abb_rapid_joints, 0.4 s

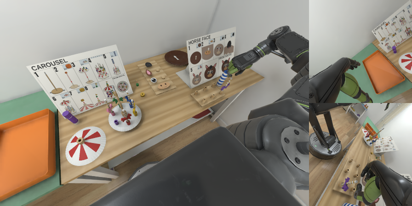R joints 106 88 -114 46 131 -98 -125, 305 -647 163, 15 -3 -99, 17 99 0, 12, tips 17 28 107, 17 66 108, 7 43 74, -10 40 66, -22 39 59. L joints -34 84 83 107 92 -102 12, 330 481 398, -1 0 -100, -100 0 1, 96, tips 15 12 123, 21 -106 124, 4 -106 125, -13 -107 122, -28 -104 102. Torso joints 426. Base. Head -29 54. Camera 84 -36 585, 51 -28 -81, -48 -88 0
T_ROB_R: MoveAbsJ [105.7,87.9,-113.9,46.0,131.4,-98.3,-124.6], vmax, fine, tool0;
T_ROB_R: g_MoveTo 11.6;
T_ROB_R: Set_thumb [17.5,28.0,106.9];
T_ROB_R: Set_index [17.3,66.0,108.0];
T_ROB_R: Set_middle [6.6,43.3,74.3];
T_ROB_R: Set_ring [-9.9,40.2,65.9];
T_ROB_R: Set_little [-21.5,39.3,59.2];
T_ROB_L: MoveAbsJ [-34.2,84.4,83.1,107.3,91.8,-102.3,12.2], vmax, fine, tool0;
T_ROB_L: g_MoveTo 96.0;
T_ROB_L: Set_thumb [15.1,12.0,123.1];
T_ROB_L: Set_index [21.1,-105.6,124.2];
T_ROB_L: Set_middle [4.0,-106.2,125.3];
T_ROB_L: Set_ring [-12.5,-106.9,121.5];
T_ROB_L: Set_little [-28.1,-104.4,102.2];
Set_torso [425.9];
Set_base [0.0,0.0,0.0];
Set_head [-28.6,54.4];

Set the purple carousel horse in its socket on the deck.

T_ROB_R: MoveAbsJ [101.9,87.5,-115.6,45.7,134.9,-95.3,-127.8], vmax, fine, tool0;
T_ROB_R: Set_index [16.8,66.4,107.5];
T_ROB_R: Set_middle [6.6,43.3,74.1];
T_ROB_R: Set_ring [-9.9,40.3,65.7];
T_ROB_R: Set_little [-21.4,39.3,59.2];
Set_base [-0.2,0.0,0.0];
Set_head [-28.5,54.4];
